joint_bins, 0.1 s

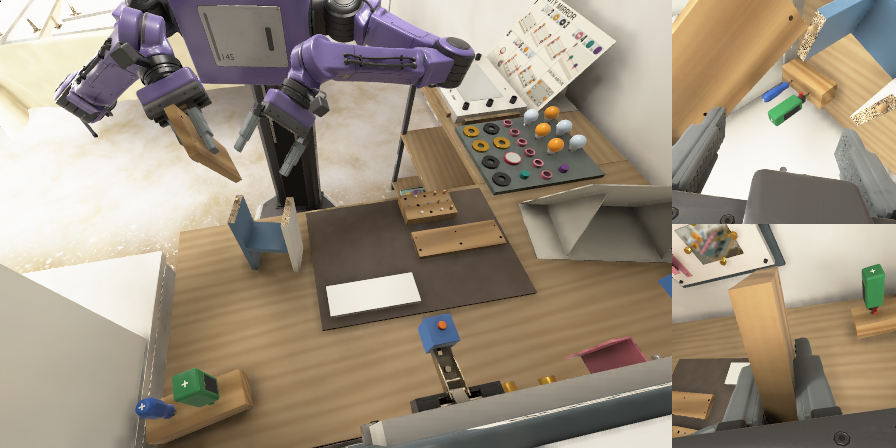R joints 71 24 127 110 19 89 24, 569 35 433, 70 51 -50, 47 -86 -21, 20. L joints 68 65 120 136 39 68 77, 499 107 348, 67 -47 -57, -8 72 -69, 94. Torso joints 835. Base. Camera 953 288 799, -56 -5 -83, -6 100 -2

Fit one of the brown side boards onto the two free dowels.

131 128 124 128 126 130 126 1 138 118 123 118 127 152 134 254 128 128 128 128
